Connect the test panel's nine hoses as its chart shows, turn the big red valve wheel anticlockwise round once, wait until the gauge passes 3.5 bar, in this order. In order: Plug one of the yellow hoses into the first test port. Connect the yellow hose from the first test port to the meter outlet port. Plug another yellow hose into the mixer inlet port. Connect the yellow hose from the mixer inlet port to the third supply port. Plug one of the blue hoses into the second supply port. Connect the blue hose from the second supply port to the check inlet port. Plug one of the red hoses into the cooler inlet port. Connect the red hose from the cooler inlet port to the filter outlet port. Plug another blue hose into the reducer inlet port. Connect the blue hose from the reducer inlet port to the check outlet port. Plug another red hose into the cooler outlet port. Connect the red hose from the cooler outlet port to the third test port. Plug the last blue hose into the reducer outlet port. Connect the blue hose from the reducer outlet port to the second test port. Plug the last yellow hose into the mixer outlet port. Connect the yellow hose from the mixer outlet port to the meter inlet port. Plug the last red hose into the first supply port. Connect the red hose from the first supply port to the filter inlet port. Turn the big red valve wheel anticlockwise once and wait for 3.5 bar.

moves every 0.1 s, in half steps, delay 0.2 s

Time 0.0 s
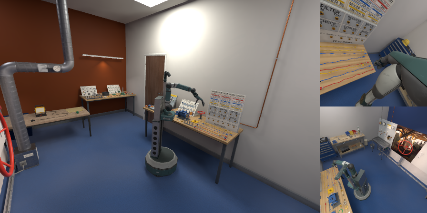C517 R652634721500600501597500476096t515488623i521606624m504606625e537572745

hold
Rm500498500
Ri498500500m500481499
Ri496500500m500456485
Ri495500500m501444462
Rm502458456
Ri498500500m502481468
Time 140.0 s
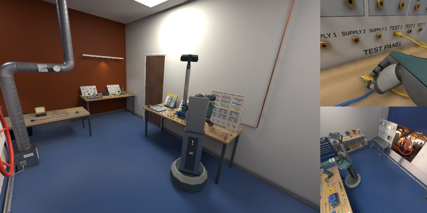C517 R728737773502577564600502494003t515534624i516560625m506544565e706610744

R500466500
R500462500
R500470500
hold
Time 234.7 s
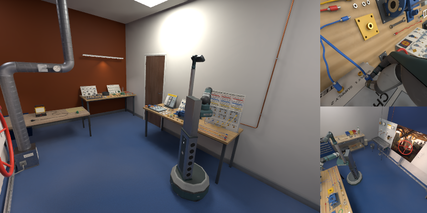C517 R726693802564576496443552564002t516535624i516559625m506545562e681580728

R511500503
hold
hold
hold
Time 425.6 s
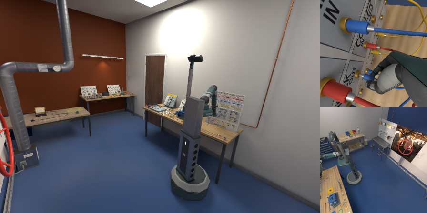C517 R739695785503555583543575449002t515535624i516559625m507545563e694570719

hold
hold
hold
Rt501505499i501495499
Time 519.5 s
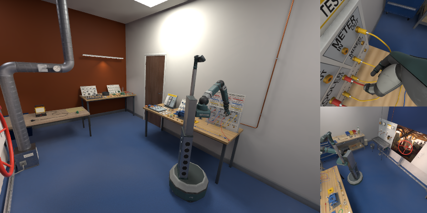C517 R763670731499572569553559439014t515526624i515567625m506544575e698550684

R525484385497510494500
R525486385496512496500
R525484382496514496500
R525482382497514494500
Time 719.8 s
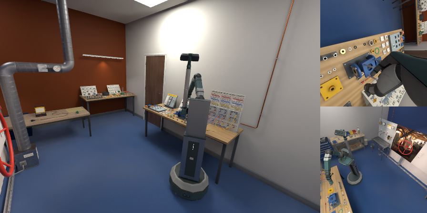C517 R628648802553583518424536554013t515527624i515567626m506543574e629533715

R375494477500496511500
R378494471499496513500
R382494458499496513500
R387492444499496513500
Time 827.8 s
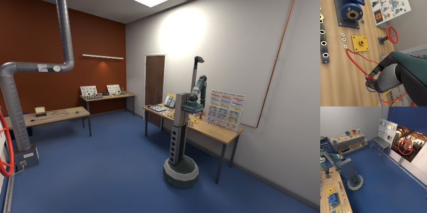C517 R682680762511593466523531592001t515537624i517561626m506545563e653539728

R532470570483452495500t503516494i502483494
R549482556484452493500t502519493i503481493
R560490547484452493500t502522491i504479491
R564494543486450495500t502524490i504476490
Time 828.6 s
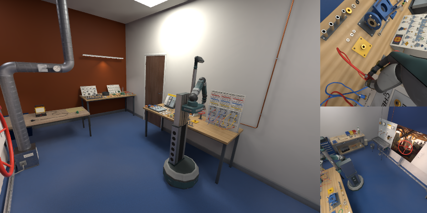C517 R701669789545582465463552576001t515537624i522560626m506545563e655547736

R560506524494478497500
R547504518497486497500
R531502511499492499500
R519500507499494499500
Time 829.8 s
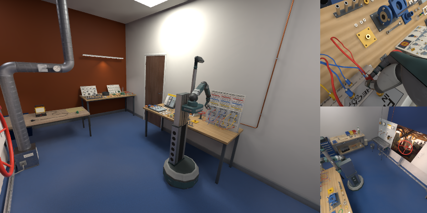C517 R721670798556578474444559558003t517535624i516560625m506545563e664561741

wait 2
R501500501499500501500
R504500504497500503500
R507500507496500504500
R509500508496500504500
R509500508496500504500t500512496i502489497
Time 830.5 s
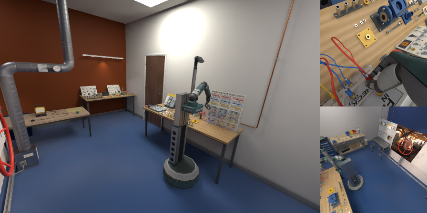C517 R722670799556579473443560557003t517535624i516561625m506545563e664562742

R507498507
R507500507
R509500506
R509500506
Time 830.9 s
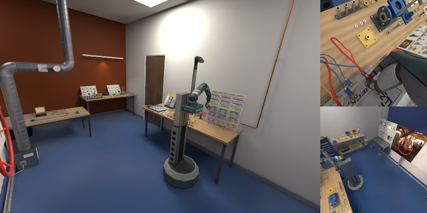C517 R723670800554579471442560555003t516535624i516561625m506545563e666567743

R506500506
hold
R501500501
hold
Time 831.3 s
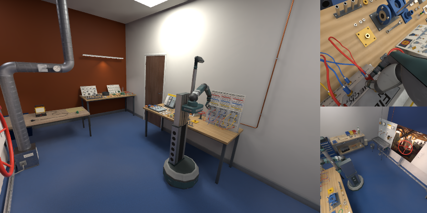C517 R725670802554579471442560555002t516536624i516561626m506545563e667569744

hold
hold
R501498501t501517494i503482493
R504498501t502524490i504476489
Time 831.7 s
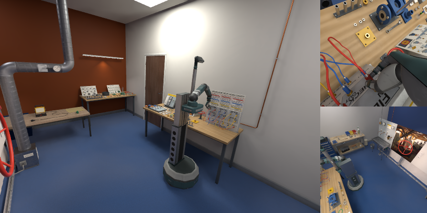C517 R725670802554579471442560555002t516536624i516561626m506545563e667569744

R506500503t501521492i503479491
R506500503t502524490i504476490
R507498504501498499500t502528488i505473488
R509498506t503532485i506470485
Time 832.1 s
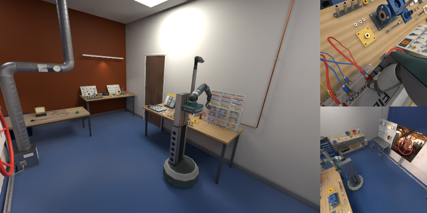C517 R726670802554579470442560555002t516536624i516560625m506545562e667570744

R511500505t503534483i507467483
Rt504535481i507465481
R507498504
hold
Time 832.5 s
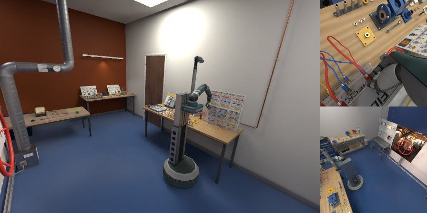C517 R727670803554579471442560555001t517537624i516560625m506545563e667571744

hold
hold
hold
R507498504
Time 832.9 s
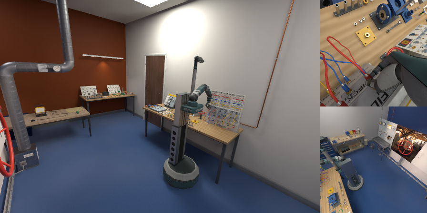C517 R727670803554579471442560555000t517538624i516560625m506545563e667571744

R506496506
R506496506
R506496506
Rt502534482i507464480
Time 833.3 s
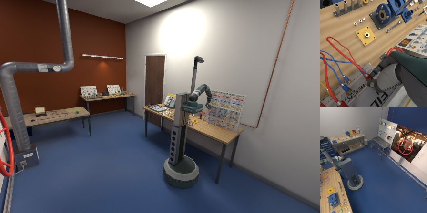C517 R727669803554579471442560555000t517538624i516560625m506545563e667571744

R507500504
hold
R509500503
R509498503
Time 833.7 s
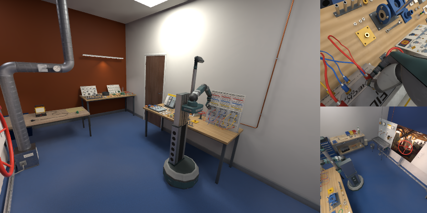C517 R727669803554579471442560555000t517538624i516560625m506545563e667571744

R509496503
hold
R507498504
hold
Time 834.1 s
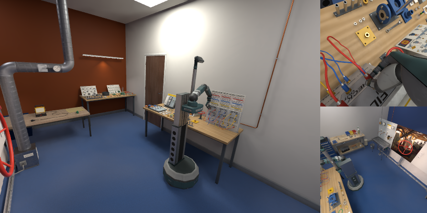C517 R727669803554579471442560555000t517538624i516560625m506545563e667571744

hold
R503500503t500518493i503480492
R499500501t499500500i500499500
R496502499504498496500t500498500i500502500
R493502496507496493500t500497500i500504500
R487504490511494488500
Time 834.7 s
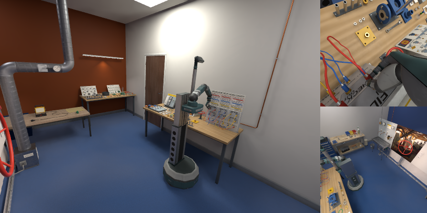C517 R727669803554579471442560555002t517536624i516561625m506545563e667570744

R481506485515492484500i500502500
R478506479517490483500t501499499i500499500
R480506481515492484500
R488504489508494491500t501499500m500500501
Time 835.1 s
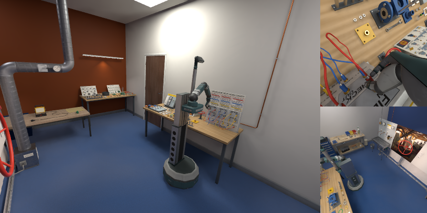C517 R725670802562576481444560557007t516533624i516565625m506545563e664562741

R496500496t499497501m500500502
R500500500500500500500i499500500m500499507
Rt498498500m500499505
Rt499505500i500495500m500499509
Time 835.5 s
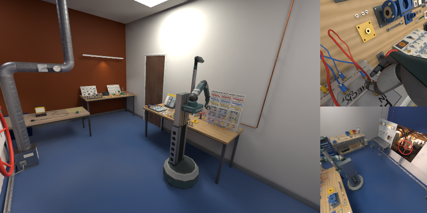C517 R722671799568573489446560559008t517532624i516563625m506545563e662556739

Rt499505500
Ri501494500
Rt500504500i501494500
Rt500504500i501495500
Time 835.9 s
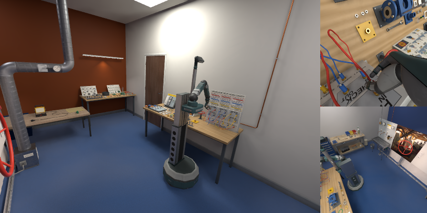C517 R722671799568573489446560559004t515533624i516560626m507543572e662557739

Rt500504500i501494500
Rt500502499i500497499
Rt500507498i501491497m500500499
Rt501513496i502486495m500500497
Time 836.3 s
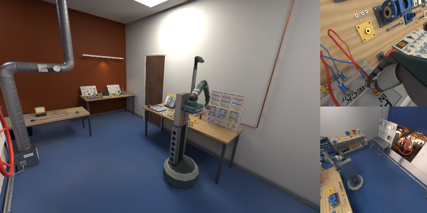C517 R722671799568573489446560559000t515536625i517556626m506544574e662557739

Rt501516495i502487495
Rt501515496i502489496m500500497
Rt500514497i501490497m500500497
Rt501515496i502489496m500500497
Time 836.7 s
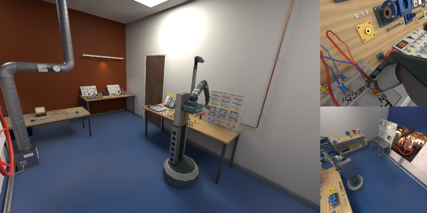C517 R722671799568573489446560559000t515536625i517551625m506544571e662557739

Rt501516495i502487495m500500497
Rt502517495i503484494m500500497
R501500501t501517494i502483493m500500497
R506500506m500500497
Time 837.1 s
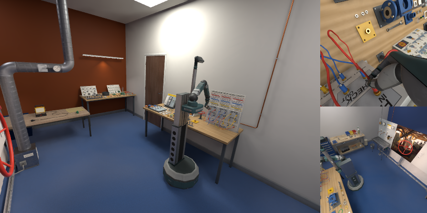C517 R722671799568573489446560559000t515538625i517554626m507544568e662557739

R510500510m500500497
R514496514m500501498
R517494514
R519494515
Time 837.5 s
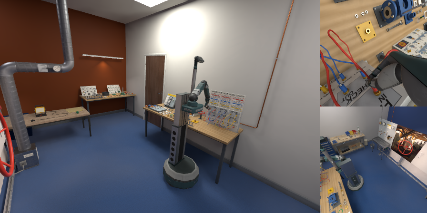C517 R722671799567573488446560559000t516538625i516555626m507544564e663557739

R517494514
R519494515
R520494514
R516496510
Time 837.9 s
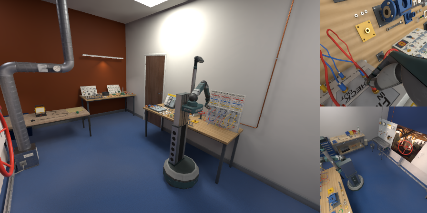C517 R724670801567573488446560559000t519538625i516555626m507545563e663558740

hold
hold
hold
hold
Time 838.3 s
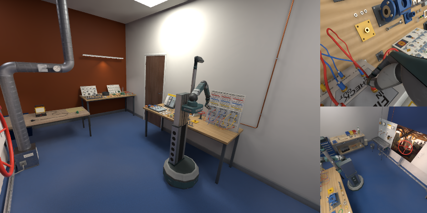C517 R724670801567573488445560559000t519538625i516555626m507545563e663559740

R511496505t497514495i502484494
R507496501t497504498i501495498m500499504
R504496499t496492499i500507499m500499509
R500496497t496488500i499511499m500500507
R496494496t497487500i499511498m500500503
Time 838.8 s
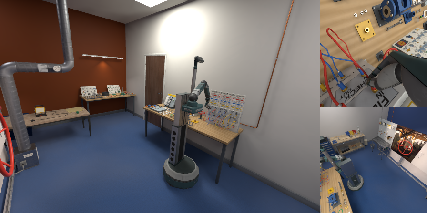C517 R724670801567573488446560559000t519538625i516556627m507544565e663558740

R490494493t499493500i499509499m500500502
R484490496i500503500m500500502
R479482499i500500501
R469472501501500501500m500500502
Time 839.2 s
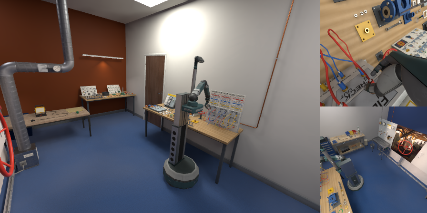C517 R723668800568573489446560559014t515526624i515568625m507544571e662556739

R463464498
R462466482501500501500
R465470464504504499500
R481468442514518497500
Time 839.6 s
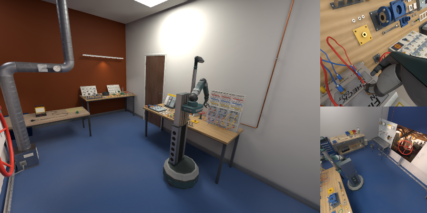C517 R716662800567573490445559560014t515526624i515568626m507544574e658550737

R497464425523532494500
R510464415530540492500
R515464412534542491500
R518464412537544491500
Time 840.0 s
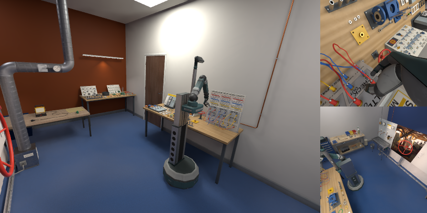C517 R713655786568572488459551575014t515526624i515567626m507544574e653538728

R521464412537544491500
R521466412537542491500
R521466415535540489500
R520470425531534491500
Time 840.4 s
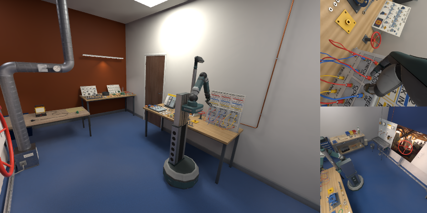C517 R717646765568572485494525597014t515526624i515567626m507544574e648527711

R516476437524528493500
R512484453520520494500
R509490467513514496500
R507494481506508497500
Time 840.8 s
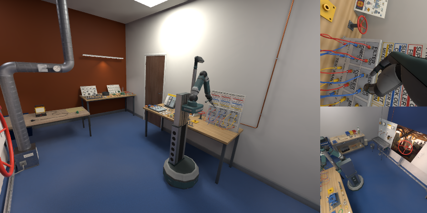C517 R720641753569571485515506599014t515526624i515567626m507544574e645524705

R504498493501502499500
hold
hold
hold
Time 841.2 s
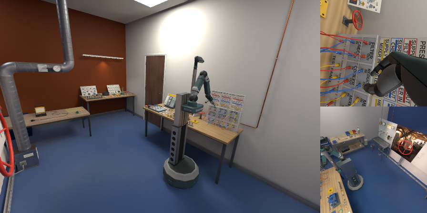C517 R721640750569571485519502598014t515526624i515567626m507544574e645523703

hold
R504500487504506501500
R509502473510514501500
R516504457516520501500
R523504444520528502500
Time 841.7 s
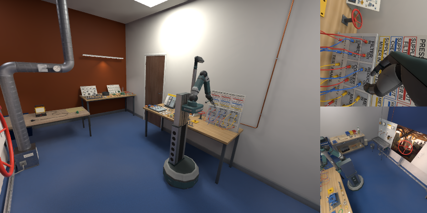C517 R722640748568571485522499597014t515526624i515567626m507544574e645524703

R528506430527534504500
R533508420531540502500
R537508413533542501500
R537508410534542499500
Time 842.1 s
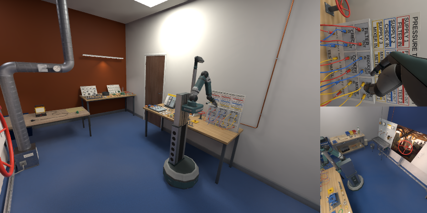C517 R727642733562577483547481586014t515526624i515567626m507544574e650525699

R535508409534540497500
R535508409535540495500
R535510406535540495500
R535510403535540492500
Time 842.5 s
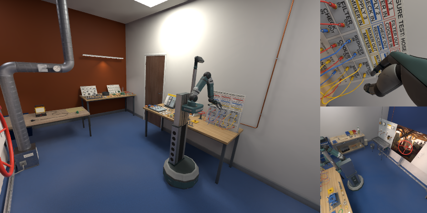C517 R735644715558580486570461560014t515526624i515567626m507544574e658528694

R531510402537538491500
R527510401537538488500
R517510396535538487500
R507510395537536485500
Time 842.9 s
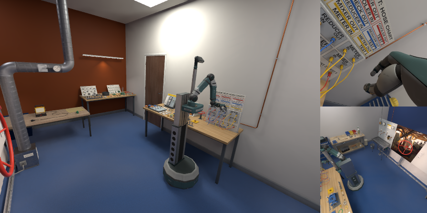C517 R741645698558581491579446529014t515526624i515567626m507544574e665531689

R497512394538536484500
R488512391536536482500
R484512390535534481500
R484512390535534478500
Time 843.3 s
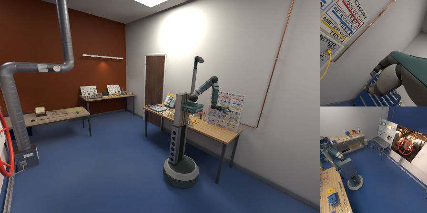C517 R742648676565576497575435490014t515526624i515567626m507544574e674538679

R483514389535534475500
R481516387535532473500
R483514389532530473500
R483514394529528473500
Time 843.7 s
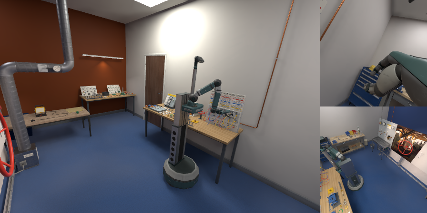C517 R739650651578562499554431451014t515526624i515567626m507544574e681550662

R484512410525522474500
R486510425519518477500
R491508444512512484500
R494506461508508491500
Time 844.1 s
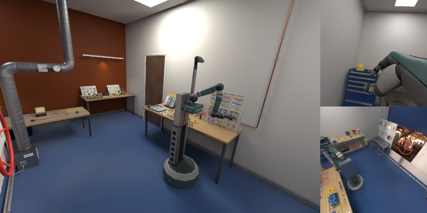C517 R737652633587549497534435432014t515526624i515567626m507544574e683557652

R495502479504504496500
hold
hold
R499500499500500500500
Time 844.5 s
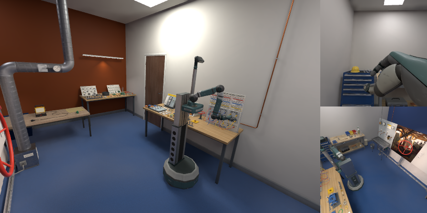C517 R736652626590543495526437427014t515526624i515567626m507544574e683561646

hold
B499500502
B497500505
B494500510
B492500514
B490500517
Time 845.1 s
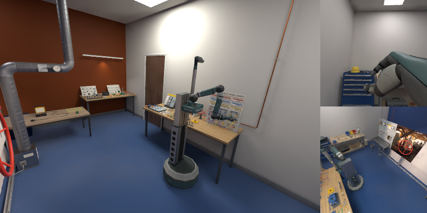C517 R736653627590543495526437427014t515526624i515567626m507544574e682561647

B487500520
R500500500 B485500524
B483500528
B481499533
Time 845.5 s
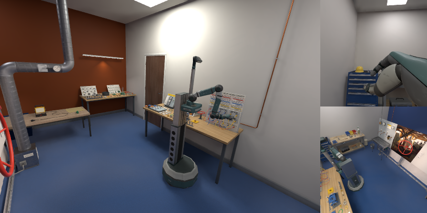C517 R736653637590543500530437429014t515526624i515567626m507544574e681561654

R499500501 B478499536
B476499538
B474499542
B473499546
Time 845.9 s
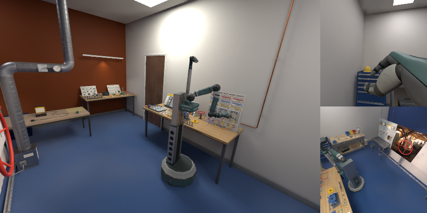C517 R734653659589543510538437433014t515526624i515567626m507544574e677561671

R501500501 B471499549
B469498553
B466498557
B465498558
